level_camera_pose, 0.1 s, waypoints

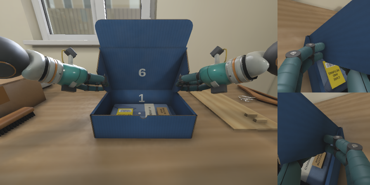R 152 119 368, -46 46 76, 88 33 33, 1, tips 0 -9 145, 12 8 146, -12 9 146. L -127 121 374, 49 45 75, 87 -33 -37, 1, tips 0 11 145, 12 -6 145, -12 -8 146. Base. Head 0 22. Camera 1007, 0 37 93, 100 0 0
R538530342454546576588533533001t500500500i500500500m500500500 L468530344549545575587467463001t500500500i500500500m500500500 B500500500 E500500

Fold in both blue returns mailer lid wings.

R538538340449536578586525545000t500528483i500478489m500477488 L468538342554535576584475451000t500472483i500522489m500524487 E500501
